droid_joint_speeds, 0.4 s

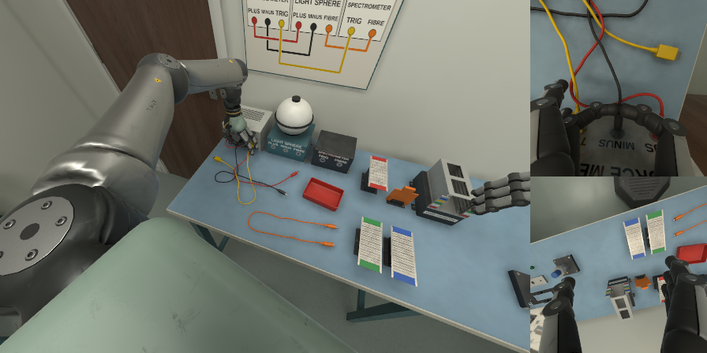R joints -36 141 51 107 -79 38 57, 496 -260 1170, 0 0 -100, 0 100 0, 126, tips 0 -75 145, 23 74 147, 0 74 147, -23 74 147. L joints 96 42 -127 48 -73 31 17, 590 491 893, -11 -9 -99, -19 98 -6, 0, tips 0 11 129, 23 -78 145, 0 -7 131, -23 -78 145. Torso joints 756. Base. Head 33 51. Camera 119 42 1476, 52 34 -78, 55 -84 0

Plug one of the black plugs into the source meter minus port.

[0.00, 0.00, 0.00, 0.00, 0.00, 0.00, 0.00, 0.00, 0.000, 0.000, 0.000, 0.000, 0.000, 0.000, 0.000, 0.000, 0.000, 0.000, 0.000, 0.000, 0.06, 0.18, 0.13, 0.29, 0.10, -0.24, 0.14, 1.00, 0.000, 0.000, 0.000, 0.000, 0.000, 0.000, 0.000, 0.000, 0.000, 0.000, 0.000, 0.000, 0.000, 0.000, 0.000, 0.000, 0.00, 0.00]
